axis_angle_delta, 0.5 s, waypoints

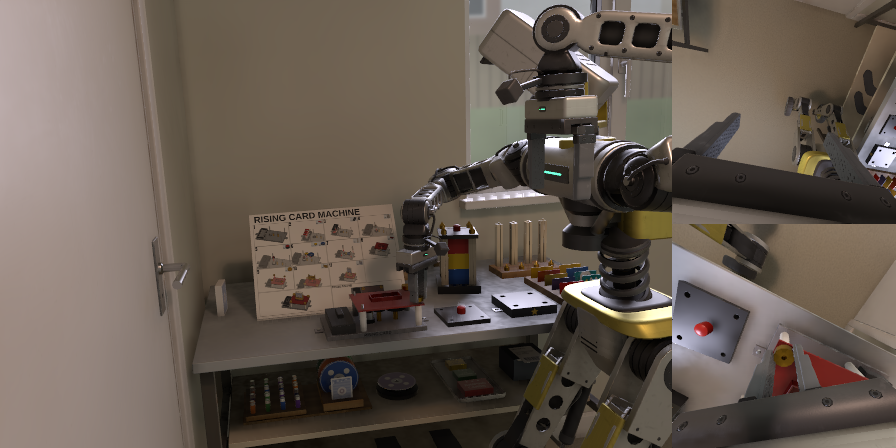R 321 -247 847, 0 0 -100, 77 64 0, 25. L 269 302 1179, 0 0 -100, 0 -100 0, 110. Base. Camera 683 1042 1293, -13 -97 -19, -99 14 -6

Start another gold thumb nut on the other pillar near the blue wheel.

right position: 0.0 0.0 -0.1; rotation: 0.00 0.00 -1.00 67.8; gripper: 0.0
left position: 0.0 0.0 0.0
base: 0.0 0.0 0.0
